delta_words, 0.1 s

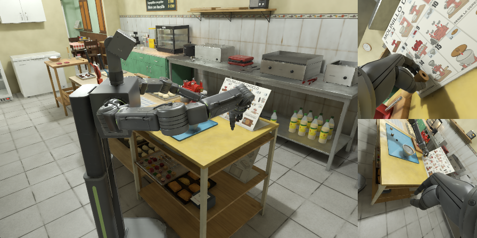R 220 475 932, 0 100 0, 6 0 100, 5, tips 13 27 104, 13 52 106, 5 37 62, -8 34 55, -18 33 50. L 268 692 1692, 28 87 41, -66 48 -58, 23, tips 13 -20 104, 20 -55 105, 5 -56 105, -9 -36 47, -18 -35 43. Base. Camera 765, -1 42 91, 100 3 0

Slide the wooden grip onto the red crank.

R right 0 tipaway 0 close 1t500500500i500500500m500500500l500500500 L left 3 down 8 away 12 tipaway 3 ccw 1 tipleft 1 close 15t502477493i498512496m499509497r500500500l500500500 B500500500
